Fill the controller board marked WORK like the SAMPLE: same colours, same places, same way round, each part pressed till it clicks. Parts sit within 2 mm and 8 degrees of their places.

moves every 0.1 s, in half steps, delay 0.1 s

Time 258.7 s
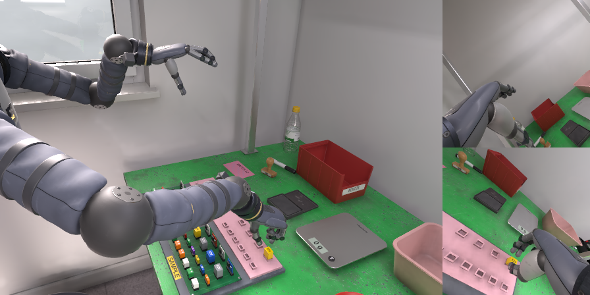C528 R533650408503600501591496542018t514530624i524563625m507563625r490540566l478539560e465573337 L484559471566574513427567485096t515512623i521394624m504394625r487393622l472396602e397589514

R503524497
R498514501
R500506500
hold
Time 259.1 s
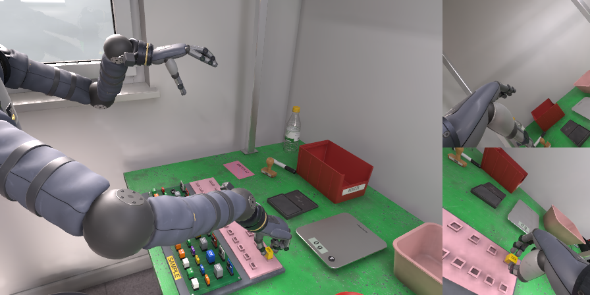C528 R535656406503600501591496542018t514530624i524563625m507563625r490540566l478539560e465576338 L484559471566574513427567485096t515512623i521394624m504394625r487393622l472396602e397589514

R500502500
hold
hold
hold
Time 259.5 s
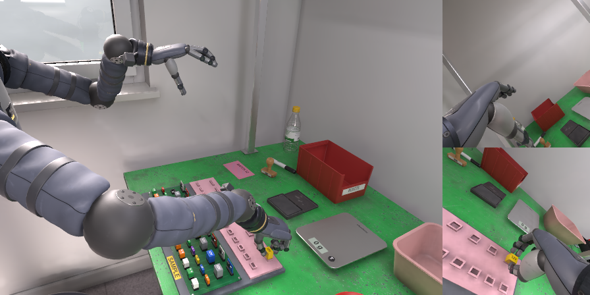C528 R535656406503600501591496542018t514530624i524563625m507563625r490540566l478539560e465576339 L484559471566574513427567485096t515512623i521394624m504394625r487393622l472396602e397589514

Rt501504501i500495500m500495500
hold
Rt501504500i500495500m500494500
Ri499499500m499498499
R497500499t501509497i499497499m499496498r500500499l501500499
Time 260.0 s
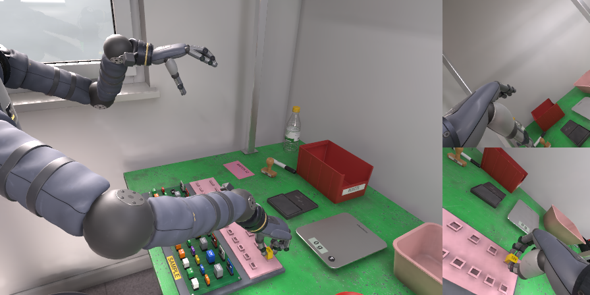C528 R535656407504600501591496542013t515532625i524560626m507559626r490540566l478539560e465576339 L484559471566574513427567485096t515512623i521394624m504394625r487393622l472396602e397589514

Rt501515495i499494497m499494496r500500497l501500497e502492499
Rt501515495i499493497m500493496
Rr500500497l501500497
R500496500r500500497l501500498
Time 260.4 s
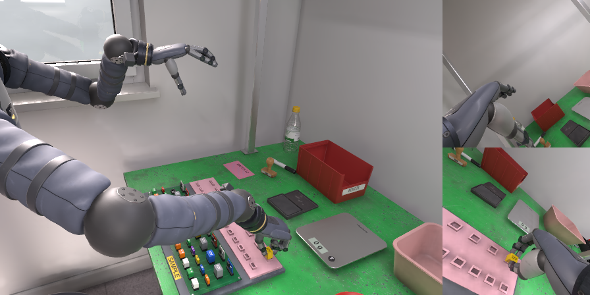C528 R535656406504600501591496542011t515534624i524560625m506560625r490540563l479539557e465575339 L484559471566574513427567485096t515512623i521394624m504394625r487393622l472396602e397588514

R500488500l501500498
R500474500m499493497r500500497l500500498
R498458501
R487452512501500502500r500501497l500500498
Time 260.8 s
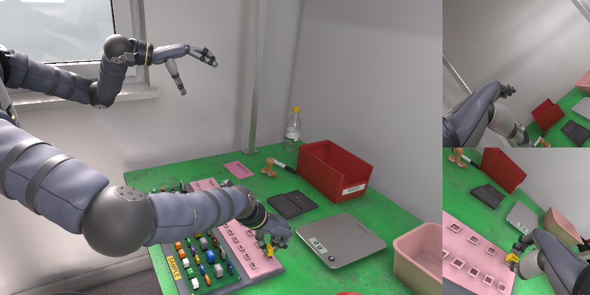C528 R535653406504600501591496542011t515534624i524560625m506560625r490540560l479539554e465574338 L484559471566574513427567485096t515512623i521394624m504394625r487393622l472396602e397589514

R470458532503500501500
R448472552503500503500
R432486565503500503500r500501498l500501499
R424496573505500502500e505510517
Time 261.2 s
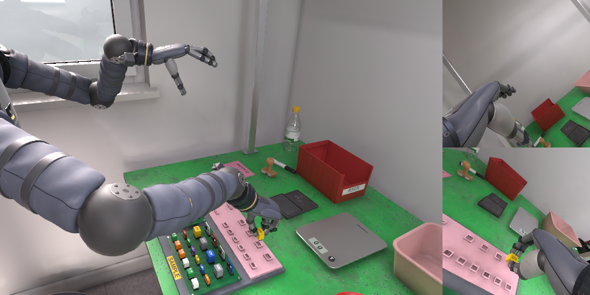C528 R527645414502600503591497542011t515534624i524560625m506560625r490541558l479539553e465572336 L484559471566574513427567485096t515512623i521394624m504394625r487393622l472396602e397589514

R423500575505500502500e505512524
R425500574505500502500r499501499l500501499e506516530
R423500575506500504500
R423500575506500504500
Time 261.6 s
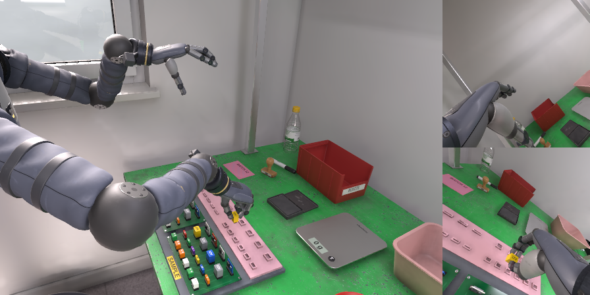C528 R511645430501600507591496541011t515534624i524560625m506560625r490542556l478541551e466574341 L484559471566574513427567485096t515512623i521394624m504394625r487393622l472396602e397588514

R425500574505500502500
R424500573505500502500e505522550
R422500573505498502500e505520554
R423500575505498502500e500524558
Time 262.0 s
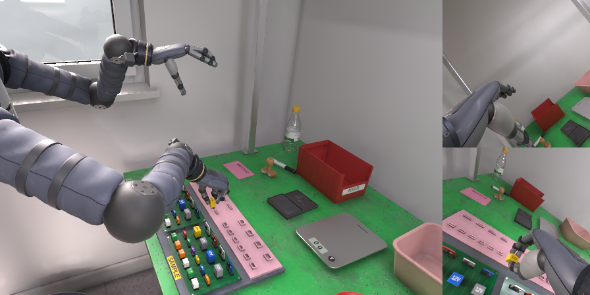C528 R494645446499599511591496541011t515534624i524560625m506560625r490542556l478541551e467580350 L484559471566574513427567485096t515512623i521394624m504394625r487393622l472396602e397589514

R422502573503500503500e496528564
R424500573505500502500e493528568
R425500574505500502500e491526568
R426504572506500504500e488526570
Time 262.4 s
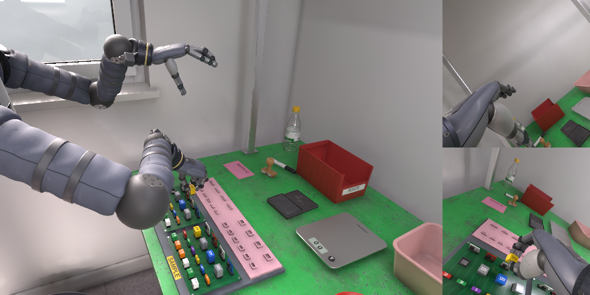C528 R478645463497599515591496541011t515534624i524560625m506560625r490542556l478541551e466585363 L484559471566574513427567485096t515512623i521394624m504394625r487393622l472396602e397588514

R431508568e483526568
R442518554503500501500e480526556
R460530538503500501500e481524538
R478534520503500501500
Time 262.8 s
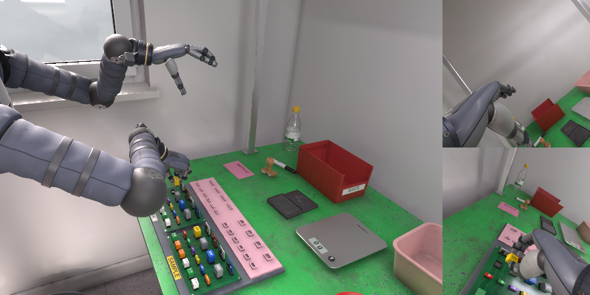C528 R464648476495598518591497541011t515534624i524560625m506560625r490542556l478541551e463591377 L483559471566574513427567485096t515512623i521394624m504394625r487393622l472396602e397588514

R492526508
R498516501
R500508500
hold
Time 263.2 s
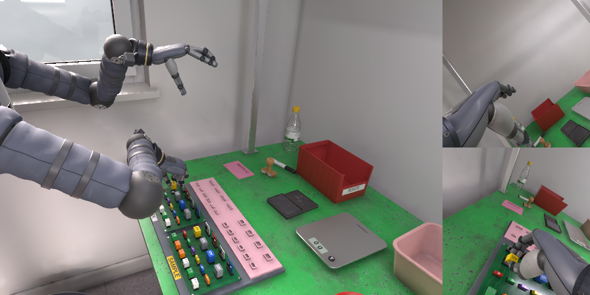C528 R462653478495598519591497541011t515534624i524560625m506560625r490542556l478541551e461594380 L484559471566574513427567485096t515512623i521394624m504394625r487393622l472396602e397588514

R500502500
hold
hold
hold
hold
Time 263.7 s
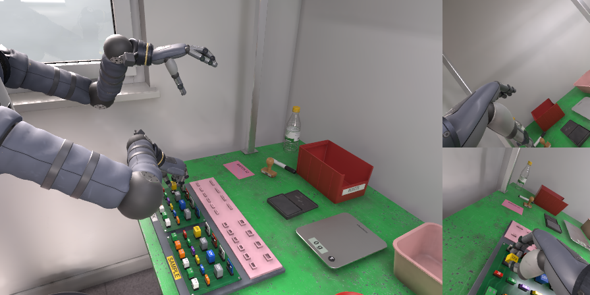C528 R462653478495598519591497541011t515534624i524560625m506560625r490542556l478541551e460595380 L484559471566574513427567485096t515512623i521394624m504394625r487393622l472396602e397588514

R500502500498500501500t501520492i498490496m500490496
R500506500497500503500t501524491i498488496m500488495r500501500
R500506500
R500506500t502524491i498488496l500501500
R499506498t503524490m498487494
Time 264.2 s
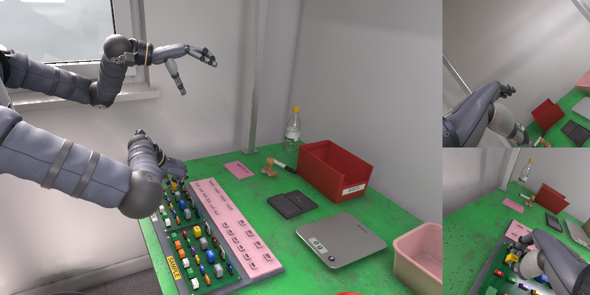C528 R462654478494598517591499541011t514534624i524559625m507560625r490543556l478541551e460595380 L484559471566574513427567485096t515512623i521394624m504394625r487393622l472396602e397588514

R497508499497500499500
R495510504484500493500
R493512509474500489500
R493514509474500489500
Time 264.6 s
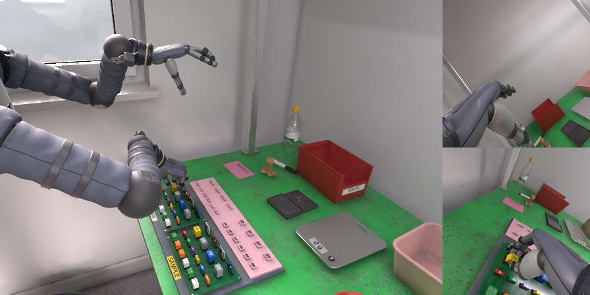C528 R462655478496599513591498541010t513535624i523559625m506560625r490543556l478542551e460595383 L484558471566574513427567485096t515512623i521394624m504394625r487393622l472396602e397588514

R493516505477500492500
R496516502485500495500
hold
hold
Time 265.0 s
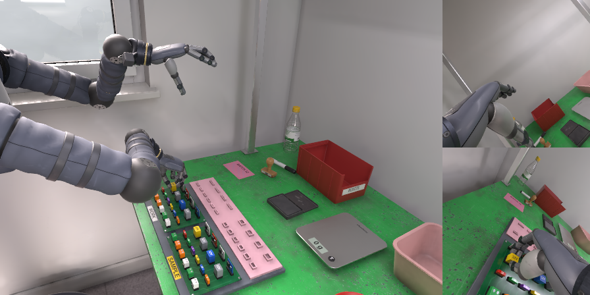C528 R461655479503600499591498542010t513535624i523559625m506560625r490543556l478542551e458594392 L483558471566574513427567485096t515512623i521394624m504394625r487393622l472396602e397588514

hold
R496516495499502498500t505529488i498485494m499484493e500502500
R496516495501504497500t508543475i496477489m499477487r500500501l501499501
R498520494t510548468i495474486m498474484l501500500
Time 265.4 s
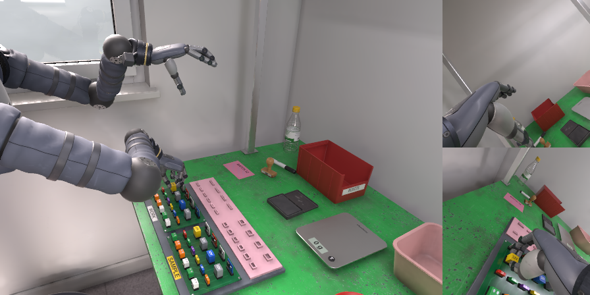C528 R461655479504600499591497541010t513535624i524559625m506560625r490543556l478542551e458593392 L483559471566574513427567485096t515512623i521394624m504394625r487393622l472396602e397589514

R498524494t510549467m499473484r500500499
R497528493r500500499
R497530493t510549467
hold
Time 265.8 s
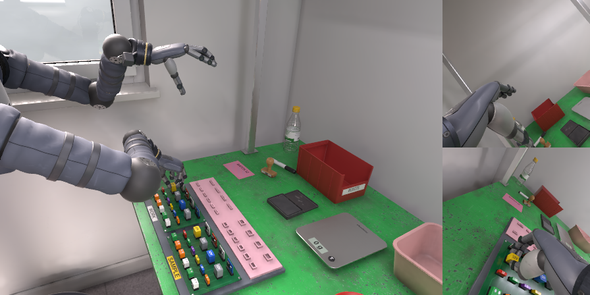C528 R461656479505600500592495540009t513536623i524559625m506560625r490543556l478542551e458594392 L483558471566574513427567485096t515512623i521394624m504394625r487393622l472396602e397589514

hold
R499532492496502502500
R497532493496504502500
R497534493
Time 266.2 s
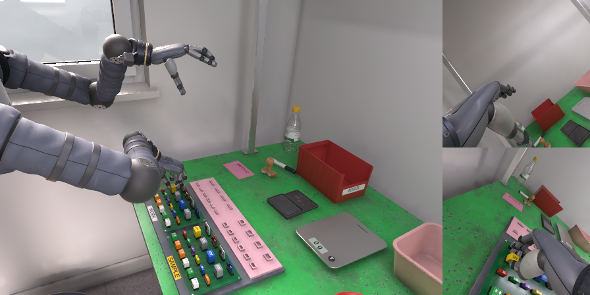C528 R461657479505600500592495539009t514536623i524559625m506560625r490543556l478542551e457594392 L483558471566574513427567485096t515512623i521394624m504394625r487393622l472396602e397589514

R498538490
hold
hold
R498518496t504528488i497486495m499485494
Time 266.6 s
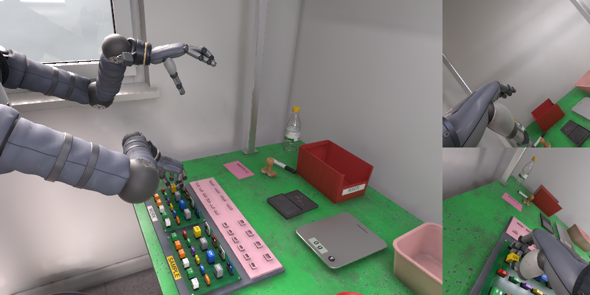C528 R461657479506600500592494538009t513536623i524559625m506560625r490543556l478542551e457595393 L483558471566574513427567485096t515512623i521394624m504394625r487393622l472396602e397589514

R500502500t500499500i500499500m500499500
R500498500t500498500i500501500m500501500
R499496498t500498500i500502500m500502500
R497488499t500499499i500503499m500503499
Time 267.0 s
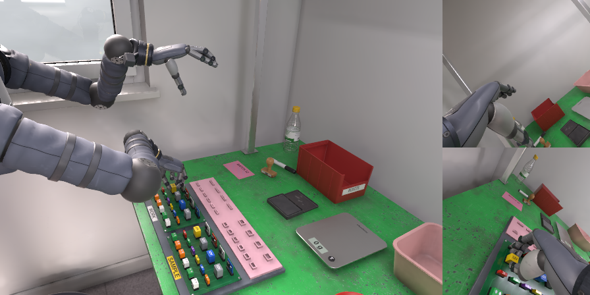C528 R461656479504600498592497538014t513532624i524561625m506561626r490543556l478542551e457594393 L484559471566574513427567485096t515512623i521394624m504394625r487393622l472396602e397589514

R500478500e507486501
R500470500e509482501
R500468500t501498500i500500501r500499502l500499501e509484501
R500480500t501498501m500499500r500497503l501498505
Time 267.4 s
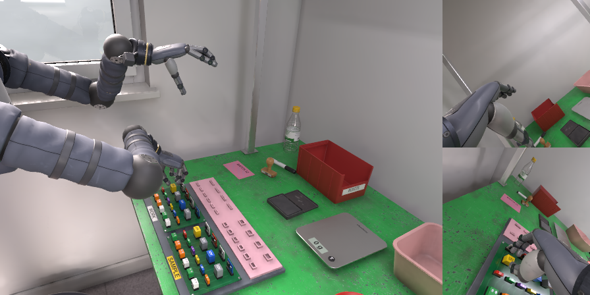C528 R461651479504600499592496538017t513532623i524563624m506564625r490543556l478542551e458592393 L484558471566574513427567485096t515512623i521394624m504394625r487393622l472396602e397588514

R500492500r500499505l500499503
Rt501500501r500499503l501499505
Ri499501500m501500501r500500502l500499504
R500498500t501495501i499506500m501506501r500500502
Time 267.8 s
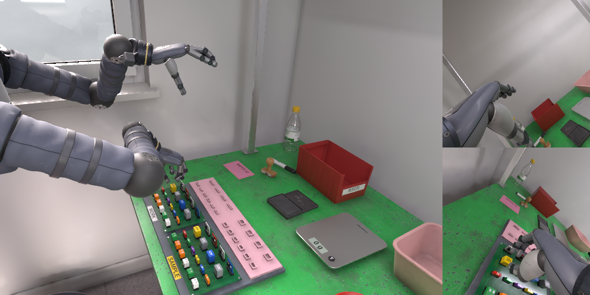C528 R461650479504600498592496538018t514530624i524563625m506563625r490541561l479540556e459591393 L484559471566574513427567485096t515512623i521394624m504394625r487393622l472396602e397588514

R499484498t501486500i500514500m500514500r500500502l500499502
R500464494t500484500i500516500m500516500r500500502
R498438479r500500502l501500501
R494420464r500500502e527466471
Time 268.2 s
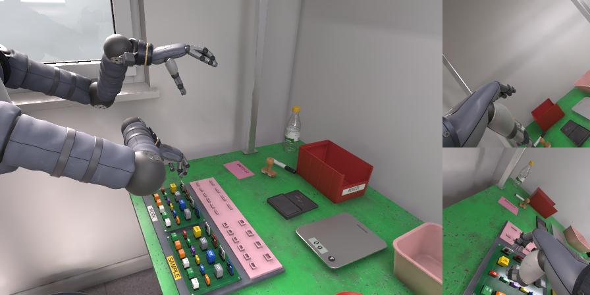C528 R461644478504600499592496538046t515517624i524578625m506578625r490541563l478539559e460590392 L484559471566574513427567485096t515512623i521394624m504394625r487393622l472396602e397588514

R492424445r500500502e529466460
R491438432e526474448
R492458434
R492472445
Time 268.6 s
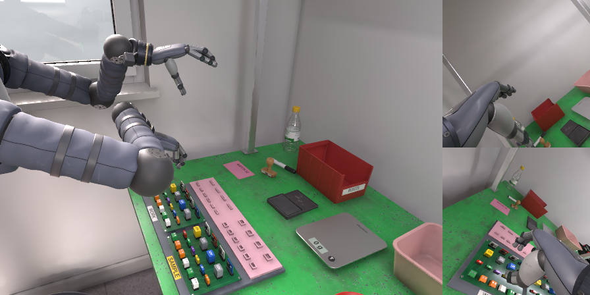C528 R459629466505600499592496538052t515513624i524580625m506580625r490541565l479539559e466584384 L484559471566574513427567485096t515512623i521394624m504394625r487393622l472396602e397589514

R495486461
R496492476
hold
R498500496
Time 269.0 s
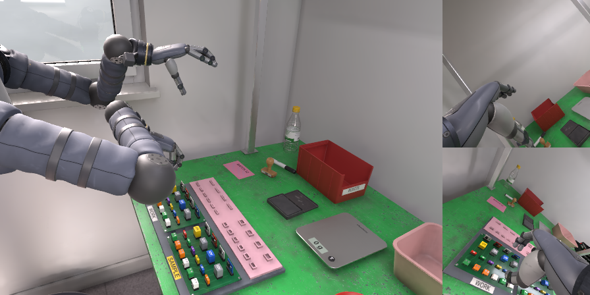C528 R458626459504600499592496538052t515513624i524580625m506580625r490541565l479539559e467582376 L484559471566574513427567485096t515512623i521394624m504394625r487393622l472396602e397589514

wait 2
Rt501500500
Rt516508501i501511500m500505501r500500502
Rt541528494i502528496m500520502r500498515l500498505
Rt552550478i503548483m499542497r497523547l497507528
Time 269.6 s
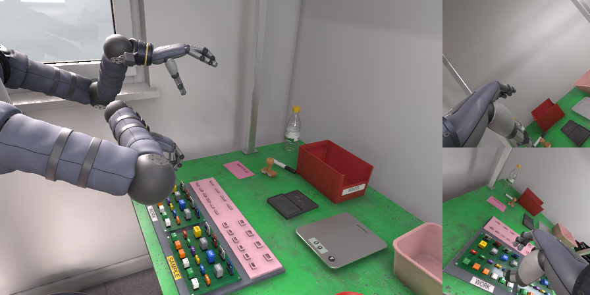C528 R458626458504600498592497538053t525517625i524587625m507584626r490540567l479539560e467582376 L484559471566574513427567485096t515512623i521394624m504394625r487393622l472396602e397589514

Rt536565461i502545477m498559482r491574548l487540544
Rt496567455m498544481r493603511l479576524
Rt485544468i500512490l483570500
Rt489517488i500507493m499510491r501526487l493535489
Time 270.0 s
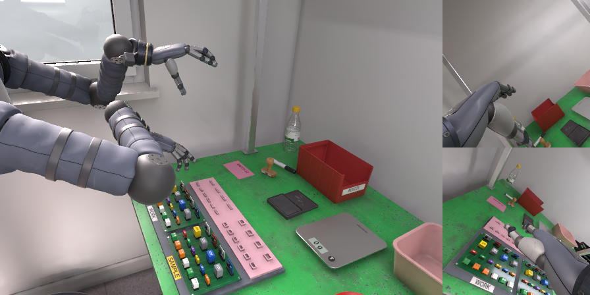C528 R458626458504600498592497538032t567594580i527637603m505644611r482626612l461595603e467582376 L484559471566574513427567485096t515512623i521394624m504394625r487393622l472396602e397589514

Rt500498502i496494506m499498501r501502499l499509493
Rt498485511i491464524m499457518r501478514l500496502
Rt488472514i491429527m500410503r504429510l506466511
Rt476461507i496420514m502408465r506407474l516432495
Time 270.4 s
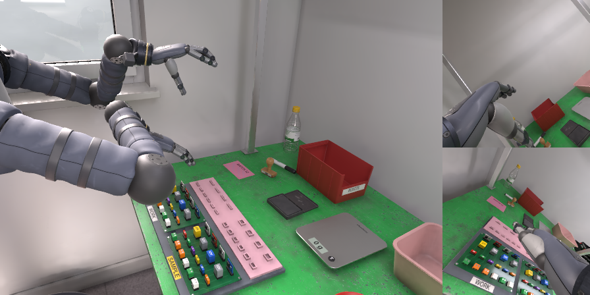C528 R458626458504600498592497538011t557593583i520618618m503620623r484624613l459611595e467582376 L484559471566574513427567485096t515512623i521394624m504394625r487393622l472396602e397589514

Rt468457497i499449502m503444454r505433452l518434465
Rt477471493i500478497m502484467r503475454l505463459
Rm501498488l505492473
Ri500496499m500500494l503500494
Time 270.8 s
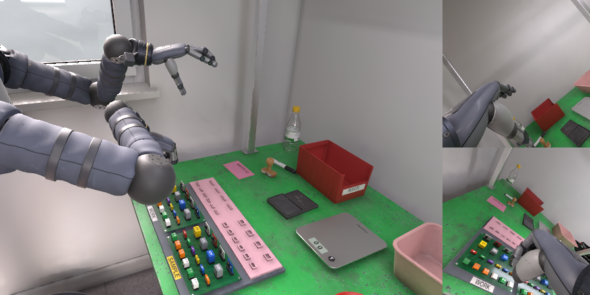C528 R458626458504600498592497538000t526548584i517553626m506544578r490540569l476538565e467582376 L484559471566574513427567485096t515512623i521394624m504394625r487393622l472396602e397589514

R501500502t498498499i500497499l501500496
R507502506501500502500t498498499i500497499
R516504513502498504500i500497499
R531512522502496504500t499499499
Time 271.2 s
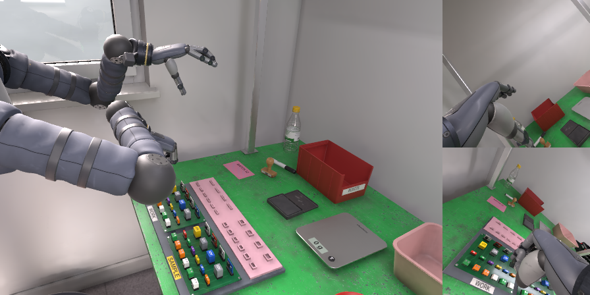C528 R459627459504600499592497538000t522545582i517549625m506544574r490540566l477539560e467582376 L484559471566574513427567485096t515512623i521394624m504394625r487393622l472396602e397589514

R544518534502496504500t499500499
R557532544502496504500t499500499e499498513
R561548548502496504500e496502521
R548564538i500501500
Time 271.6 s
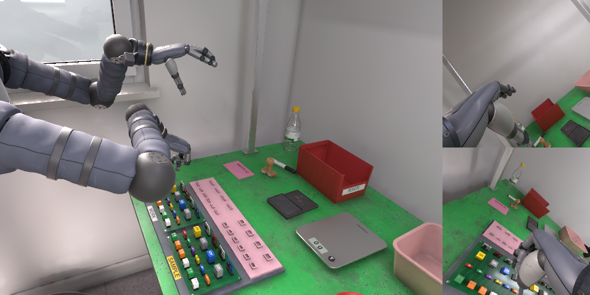C528 R469632467501600499591500541000t521544581i517547624m506544574r490540566l478539559e467582378 L484558471566574513427567485096t515512623i521394624m504394625r487393622l472396602e397589514

R526572522
R510570509
R501562502i500502501
R499544498i500502501
